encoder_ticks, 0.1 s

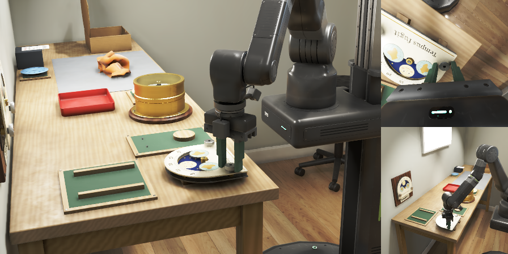R joints -50 46 88 0 46 -166, 431 344 45, 0 -1 -100, -59 80 -1, 33. Torso joints 503. Base. Camera 803 1441 564, -23 -91 -35, -96 26 -4
1476,2576,3047,2044,2570,160,33,503,0,0,2048

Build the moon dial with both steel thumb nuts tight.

1476,2576,3048,2044,2569,151,33,503,0,0,2048
